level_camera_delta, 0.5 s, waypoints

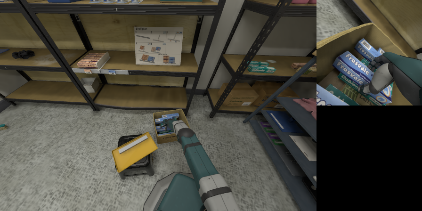R 74 1010 579, 0 99 -13, -15 13 98, 57, tips 15 11 125, 21 83 126, 4 83 126. Base. Head 35 49. Camera 1129, 0 75 66, 100 0 0

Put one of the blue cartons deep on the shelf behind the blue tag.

R500509500500500500491t500505500i500495500m500494500 B500500500 E496500
